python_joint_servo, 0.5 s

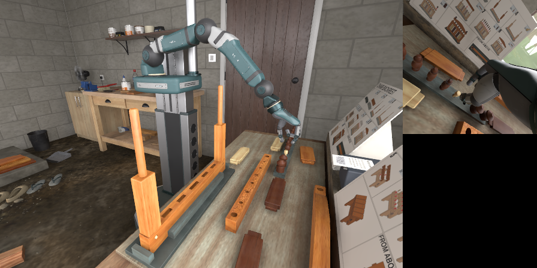R joints -88 69 69 6 0, 67 711 883, 0 0 -100, 3 100 0, 14, tips 15 27 124, 16 68 125, 6 43 74. Torso joints 756. Base. Camera 904 786 1199, -81 -48 -34, -50 86 -2
arm.servo_j([-1.540, 1.202, 1.196, 0.099, 0.001])
arm.gripper.move(0.014)
arm.move_thumb(0.015, 0.027, 0.124)
arm.move_index(0.016, 0.068, 0.125)
arm.move_middle(0.006, 0.043, 0.074)
torso.move(0.756)
base.move(0.000, 0.000, 0.000)

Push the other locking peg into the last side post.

arm.servo_j([-1.537, 1.260, 1.158, 0.071, -0.004])
arm.move_index(0.015, 0.068, 0.125)
